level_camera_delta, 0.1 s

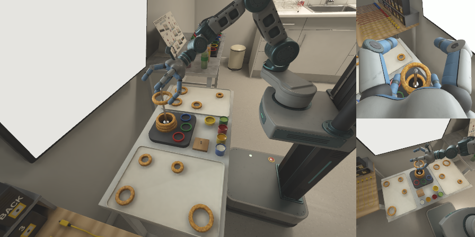R -112 377 608, -69 47 -55, -18 63 76, 128, tips 0 -70 158, 70 0 158, 0 77 158, -78 0 158. Base. Camera 632, -4 67 74, 100 6 0

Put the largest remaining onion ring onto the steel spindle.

R500550500500500500485t500500500i500500500m500495501r505500501 B500500500
